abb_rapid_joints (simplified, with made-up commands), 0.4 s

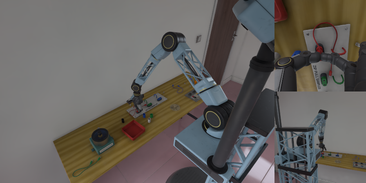R joints 9 51 21 104 -39 28 49, 724 74 56, 7 -1 -100, 98 -17 7, 0, tips 0 -10 156, 30 108 170, 0 9 158, -30 109 169. Torso joints 587. Base. Camera -171 717 1051, 65 -48 -59, -62 -79 -5
MoveAbsJ [9.0,51.1,20.7,104.4,-38.7,27.8,48.6], v10, fine, tool0;
g_MoveTo 0.0;
Set_thumb [0.0,-10.1,155.9];
Set_index [30.3,108.3,170.1];
Set_middle [0.0,8.6,158.4];
Set_ring [-30.3,109.3,169.3];
Set_torso [586.7];
Set_base [0.0,0.0,0.0];

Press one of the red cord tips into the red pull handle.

MoveAbsJ [8.8,51.6,20.5,104.2,-38.7,27.7,48.6], v20, fine, tool0;
Set_thumb [0.0,2.9,149.4];
Set_index [30.3,108.4,170.4];
Set_middle [0.0,-14.2,146.1];
Set_ring [-30.3,105.4,171.9];
Set_torso [585.3];
